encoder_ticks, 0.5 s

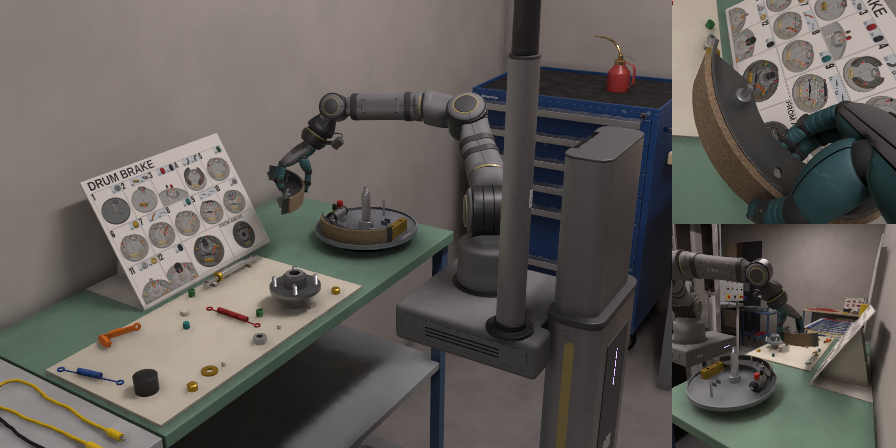R joints 58 58 82 82 -38 55 -32, 573 -5 1017, 0 1 -100, 69 72 0, 35, tips 12 15 104, 20 64 105, 5 61 105. Torso joints 547. Base. Camera -597 1422 1689, 55 -74 -38, -81 -58 -3
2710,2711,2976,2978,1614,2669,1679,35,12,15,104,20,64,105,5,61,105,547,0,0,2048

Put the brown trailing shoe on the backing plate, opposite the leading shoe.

2892,2796,3085,2917,1683,2983,1280,20,14,27,102,20,57,104,5,57,103,547,0,0,2048
